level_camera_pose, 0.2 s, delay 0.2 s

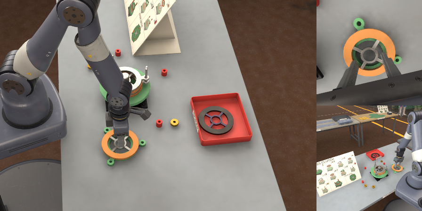R -57 1422 1040, 0 100 -1, 14 -1 -99, 52. Base. Camera 2277, 4 77 64, 100 -5 0
R486855510500600499514499401052 B500500500

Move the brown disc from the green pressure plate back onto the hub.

R486863510500600499514499401052
